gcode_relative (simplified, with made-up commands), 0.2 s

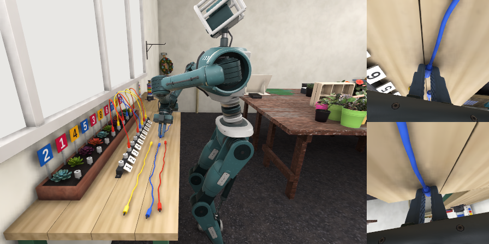R 323 -514 16, 13 -71 -69, 98 17 0, 11. L 351 -53 15, 11 47 -88, -97 23 0, 11. Base. Camera 241 1014 466, -2 -94 -33, -100 2 1

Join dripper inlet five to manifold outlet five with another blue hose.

T1 G91 G1 X0.3 Y1.8 Z6.7 A1.2 B-0.6 C-0.4 S0.1
T2 G91 G1 X-0.6 Y-0.9 Z7.2 A-1.4 B-0.3 C0.4 S0.5
